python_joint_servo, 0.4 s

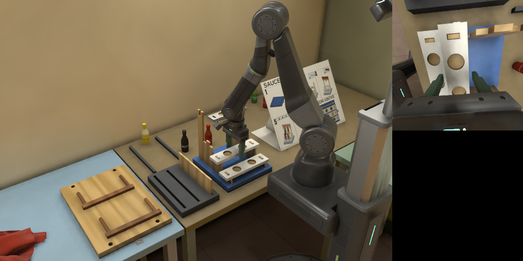R joints -34 34 119 0 28 -56, 364 123 921, 0 0 -100, 100 0 0, 69. Torso joints 521. Base. Camera -660 986 1844, 71 -47 -53, -56 -83 -3
arm.servo_j([-0.585, 0.589, 2.069, -0.007, 0.484, -0.982])
arm.gripper.move(0.069)
torso.move(0.521)
base.move(0.000, 0.000, 0.000)

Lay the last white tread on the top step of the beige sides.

arm.servo_j([-0.579, 0.500, 2.043, -0.006, 0.601, -0.989])
